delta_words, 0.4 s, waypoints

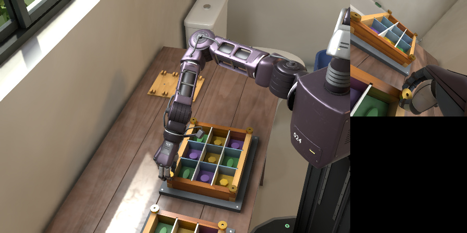R -85 998 831, 0 100 -1, -53 -1 -85, 18, tips 11 24 105, 21 53 105, 5 58 106, -8 34 48, -18 34 43. Base. Camera 1076, -5 67 74, 100 7 0

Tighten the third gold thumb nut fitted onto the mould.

R left 3 down 1 away 2 ccw 14 open 16t501492500i499511500m500504500r500500503l500499504 B500500500
